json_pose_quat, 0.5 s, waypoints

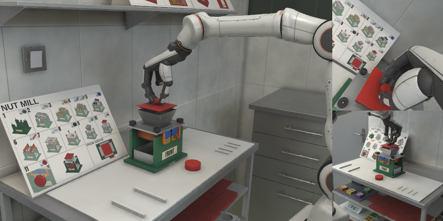R 672 116 246, 4 0 -100, 99 16 4, 15, tips 22 48 176, 34 83 177, 9 85 178, -15 61 80, -31 60 72. Base. Camera -190 907 530, 69 -67 -27, -69 -72 2
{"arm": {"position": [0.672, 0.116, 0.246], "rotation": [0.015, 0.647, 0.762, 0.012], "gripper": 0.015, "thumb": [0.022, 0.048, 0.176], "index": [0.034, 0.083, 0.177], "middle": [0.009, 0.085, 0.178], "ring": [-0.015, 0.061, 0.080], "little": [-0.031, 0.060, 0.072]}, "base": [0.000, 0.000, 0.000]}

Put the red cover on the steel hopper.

{"arm": {"position": [0.673, 0.116, 0.233], "rotation": [0.019, 0.641, 0.767, 0.011], "gripper": 0.000, "thumb": [0.023, 0.065, 0.171], "index": [0.033, 0.077, 0.175], "middle": [0.009, 0.075, 0.174], "little": [-0.030, 0.059, 0.072]}}
